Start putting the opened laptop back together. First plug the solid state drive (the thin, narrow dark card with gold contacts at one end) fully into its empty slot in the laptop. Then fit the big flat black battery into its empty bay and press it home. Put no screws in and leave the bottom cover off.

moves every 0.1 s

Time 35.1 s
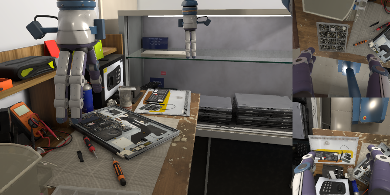C518 R546538518503600501491502400126t500425646i512574647m488574647e627456528 L475533358500600500510500599126t500575645i512426647m488426647e555445350

R509499501 L503499500
R512498502499501498500
hold
hold
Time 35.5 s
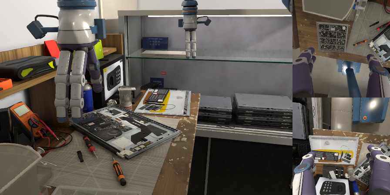C518 R547537519504600501491502400126t500425646i512574647m488574647e626456527 L475533358500600500510500599126t500575645i512426647m488426647e555445350

hold
hold
hold
hold
hold
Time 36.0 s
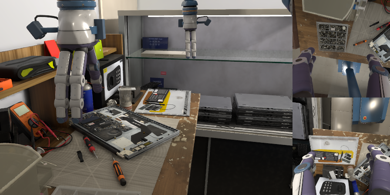C518 R547537518504600501491502400126t500425646i512574647m488574647e626456527 L475533358500600500510500599126t500575645i512426647m488426647e555445350

R507500503500497500500t500501500i500499500m500499500
R503505508502484501500t500512500i500488500m500488500
R499511514506469502500
R496515518509460502500t500510499i500490499m500490499
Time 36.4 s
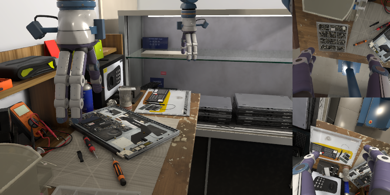C518 R544541522501600508520507402109t500436646i512562647m488562647e625455527 L475533358500600500510500599126t500575645i512426647m488426647e555445350

R496515518510456502500t500507499i500490499m500490499
R495513517510455500500t500506500i500489500m500489500
R495513516511453499500t500506500i500488500m500488500
R494513515513451497500t500506500i500488498m500488498
